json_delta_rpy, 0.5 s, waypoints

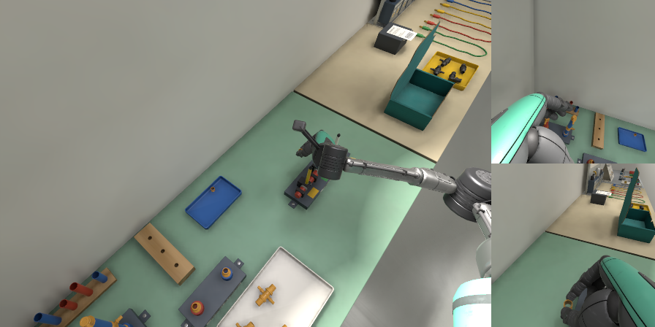R 416 -558 173, 51 -16 -85, -30 -95 -1, 2, tips 15 33 124, 16 57 126, 7 45 65, -10 41 57, -22 41 52. L 544 108 499, -6 -73 -68, -97 -12 22, 96, tips 15 12 123, 21 -106 124, 4 -106 125, -13 -107 122, -28 -104 102. Base. Camera 367 -41 832, 23 -52 -82, -93 -36 -4

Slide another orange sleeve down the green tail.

{"right": {"position": {"x": -65.8, "y": -45.7, "z": -4.1}, "rotation": {"roll": -0.1, "pitch": 0.4, "yaw": 1.3}, "grip": 0.00, "thumb": {"thumb_x": 0.2, "thumb_y": 7.6, "thumb_z": -2.3}, "index": {"index_x": 1.3, "index_y": -7.7, "index_z": -3.1}, "middle": {"middle_x": 0.0, "middle_y": -0.1, "middle_z": -0.2}, "ring": {"ring_x": 0.3, "ring_y": -0.2, "ring_z": 0.3}, "little": {"little_x": 0.8, "little_y": -1.3, "little_z": 1.1}}, "left": {"position": {"x": -0.2, "y": 0.2, "z": 0.0}, "rotation": {"roll": 0.0, "pitch": -0.2, "yaw": 0.1}}, "base": {"forward": -0.3, "left": 0.7, "turn_left": 0.0}}
